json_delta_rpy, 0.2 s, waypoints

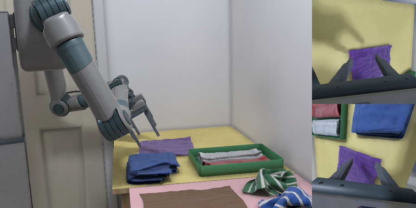R 451 -44 845, 43 -12 -90, -87 23 -44, 82. L 510 161 842, 43 -11 -90, 86 -23 45, 82. Base. Camera -20 -1510 1267, 33 93 -17, 94 -34 -5

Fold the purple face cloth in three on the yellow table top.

{"right": {"position": {"x": 62.2, "y": -19.3, "z": 24.9}, "rotation": {"roll": 3.5, "pitch": 11.8, "yaw": 0.4}, "grip": 0.86}, "left": {"position": {"x": 69.5, "y": -18.8, "z": 25.6}, "rotation": {"roll": 3.0, "pitch": 12.3, "yaw": 0.4}, "grip": 0.86}, "base": {"forward": 0.0, "left": 0.1, "turn_left": 0.0}}
